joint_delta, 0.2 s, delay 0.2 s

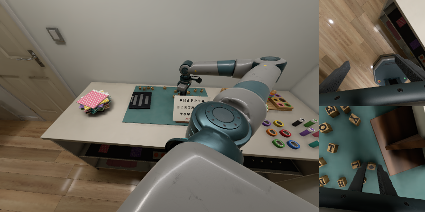R joints 89 107 -102 116 -95 82 7, 288 -642 43, -7 0 -100, -3 100 0, 31. L joints 105 42 -90 104 -76 98 -117, 579 218 263, 0 0 -100, 0 -100 0, 128. Torso joints 664. Base. Head -55 46. Camera 100 -68 591, 40 -57 -72, -82 -57 0

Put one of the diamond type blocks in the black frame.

R491495485497493478501488 B500500500
